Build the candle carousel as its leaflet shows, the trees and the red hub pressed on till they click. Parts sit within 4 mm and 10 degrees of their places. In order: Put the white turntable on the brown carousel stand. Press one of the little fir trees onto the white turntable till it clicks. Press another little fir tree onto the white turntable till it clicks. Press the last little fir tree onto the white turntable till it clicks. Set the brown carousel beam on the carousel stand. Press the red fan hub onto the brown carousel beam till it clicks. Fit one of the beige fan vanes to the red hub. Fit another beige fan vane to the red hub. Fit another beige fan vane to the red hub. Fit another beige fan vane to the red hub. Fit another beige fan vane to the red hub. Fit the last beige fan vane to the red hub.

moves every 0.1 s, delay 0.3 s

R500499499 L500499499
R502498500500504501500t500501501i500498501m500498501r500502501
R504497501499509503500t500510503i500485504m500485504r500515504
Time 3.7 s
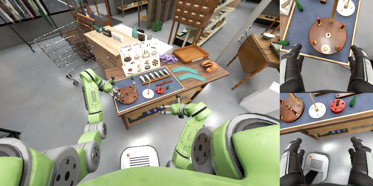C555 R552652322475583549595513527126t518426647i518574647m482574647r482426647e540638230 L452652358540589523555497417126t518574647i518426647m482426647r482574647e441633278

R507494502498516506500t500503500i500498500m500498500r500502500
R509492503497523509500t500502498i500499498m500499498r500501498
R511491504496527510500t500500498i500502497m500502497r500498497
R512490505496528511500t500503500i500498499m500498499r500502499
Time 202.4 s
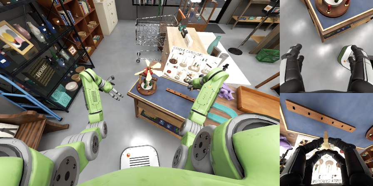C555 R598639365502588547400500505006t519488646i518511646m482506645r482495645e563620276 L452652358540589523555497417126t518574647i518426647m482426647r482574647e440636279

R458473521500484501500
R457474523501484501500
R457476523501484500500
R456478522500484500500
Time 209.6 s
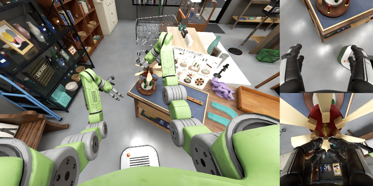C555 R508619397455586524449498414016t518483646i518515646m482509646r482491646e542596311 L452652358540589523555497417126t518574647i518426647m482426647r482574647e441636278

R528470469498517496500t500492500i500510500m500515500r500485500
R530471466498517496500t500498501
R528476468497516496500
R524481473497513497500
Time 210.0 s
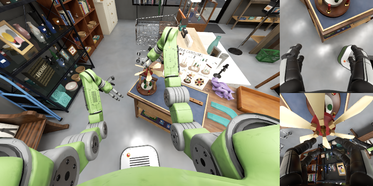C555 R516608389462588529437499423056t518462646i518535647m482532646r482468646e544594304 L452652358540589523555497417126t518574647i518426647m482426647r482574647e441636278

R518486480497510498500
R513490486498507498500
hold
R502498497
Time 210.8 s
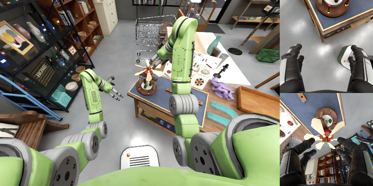C555 R529597375476591535419500442059t518462647i518537647m482538646r482462646e546590294 L452652358540589523555497417126t518574647i518426647m482426647r482574647e441636278

hold
hold
hold
hold
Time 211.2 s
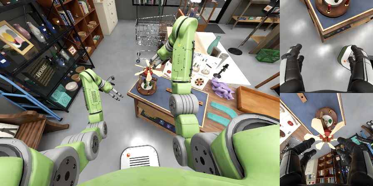C555 R529597375476591534419500442059t518462647i518537647m482538646r482462646e546590294 L452652358540589523555497417126t518574647i518426647m482426647r482574647e441636278

hold
hold
hold
hold
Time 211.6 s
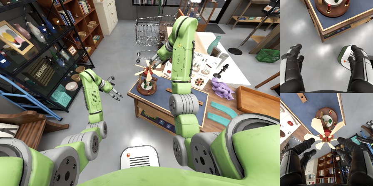C555 R529597375476591534419500442059t518462647i518537647m482538646r482462646e546590294 L452652358540589523555497417126t518574647i518426647m482426647r482574647e441636278

done
